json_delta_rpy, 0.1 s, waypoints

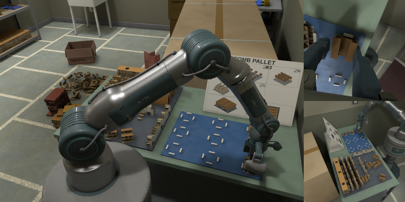R -190 -558 33, 0 0 -100, -56 83 0, 64. Base. Camera -543 114 872, 69 -43 -58, -56 -83 -5

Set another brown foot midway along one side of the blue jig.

{"arm": {"position": {"x": 3.3, "y": 3.6, "z": 24.9}, "rotation": {"roll": 0.1, "pitch": -0.1, "yaw": 0.3}}, "base": {"forward": 0.0, "left": -0.3, "turn_left": 0.0}}
